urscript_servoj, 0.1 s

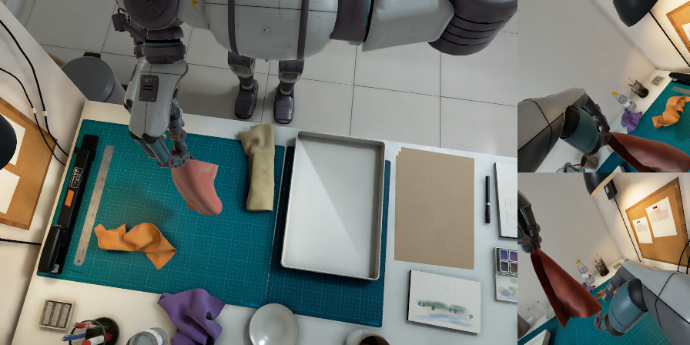R joints 2 26 -8 130 3 -44 89, 585 -180 188, 57 64 -51, 77 -64 5, 16, tips 22 33 153, 23 84 155, 9 55 93. L joints 107 18 -94 107 40 -94 74, 702 -97 381, 23 28 -93, -97 18 -18, 0, tips 21 -52 151, 30 -70 154, 6 -67 153. Torso joints 529. Base. Camera 924 78 1038, -29 -3 -96, -14 99 1
servoj([0.0274, 0.4504, -0.1439, 2.2659, 0.0545, -0.7734, 1.5584]) # right
rq_move(221) # right
set_thumb([0.022, 0.033, 0.153]) # right
set_index([0.023, 0.084, 0.155]) # right
set_middle([0.009, 0.055, 0.093]) # right
servoj([1.8617, 0.3071, -1.6335, 1.8682, 0.7012, -1.6412, 1.2895]) # left
rq_move(255) # left
set_thumb([0.021, -0.052, 0.151]) # left
set_index([0.030, -0.070, 0.154]) # left
set_middle([0.006, -0.067, 0.153]) # left
set_torso([0.529])
set_base([0.000, 0.000, 0.0000])

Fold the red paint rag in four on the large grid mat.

servoj([0.0056, 0.3615, -0.1353, 2.2815, -0.0376, -0.7951, 1.5749]) # right
rq_move(220) # right
set_index([0.023, 0.083, 0.155]) # right
servoj([1.8392, 0.2879, -1.6172, 1.8635, 0.6644, -1.6963, 1.4015]) # left
set_thumb([0.022, -0.057, 0.149]) # left
set_index([0.029, -0.065, 0.152]) # left
set_base([0.000, 0.000, -0.0001])
